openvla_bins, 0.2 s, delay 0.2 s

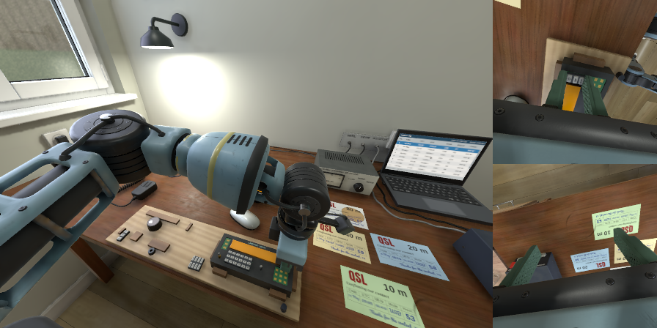R 381 178 177, 0 85 53, -95 -17 26, 110. L 92 216 374, 0 84 55, -32 52 -79, 25. Base. Camera 439, 0 -85 -53

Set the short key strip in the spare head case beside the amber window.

128 128 128 128 128 128 255 128 128 128 128 128 128 93 128 128 128
